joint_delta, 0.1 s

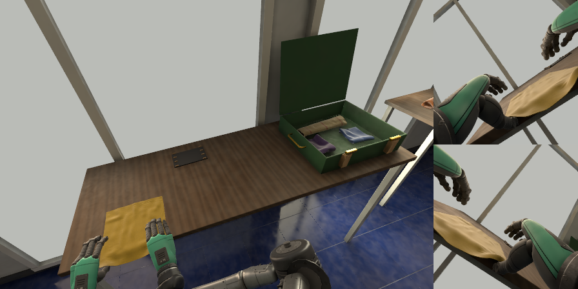R joints 42 41 -97 107 -61 -75 113, 456 -60 34, 81 10 -58, 57 9 82, 72, tips 15 3 125, 21 91 126, 4 89 126, -12 89 122, -27 83 111. L joints 64 44 -123 110 -53 -83 126, 456 105 33, 80 -12 -59, -58 8 -81, 69, tips 15 -4 124, 21 -88 125, 4 -89 125, -12 -90 122, -26 -83 111. Torso joints 324. Base. Camera 54 -214 700, 75 -18 -63, -29 -95 -8

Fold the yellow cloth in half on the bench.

R496501500502502500502494t500502500i500498500m500495500r500495500l499503498 L498501499501501500496491t500495500i500505500m500505500r500504500l499497498 B500500500
